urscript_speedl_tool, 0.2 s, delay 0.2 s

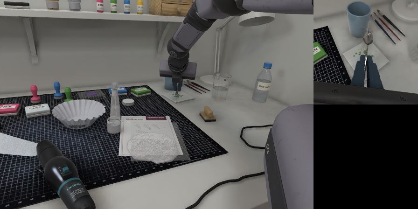R 104 300 884, 12 72 69, 99 0 -17, 6. Camera 356, 2 40 92, 100 -5 0

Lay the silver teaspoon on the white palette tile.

speedl(in_tool([0.001, 0.004, 0.003, 0.00, 0.00, 0.00]), a=5)
rq_move(255)
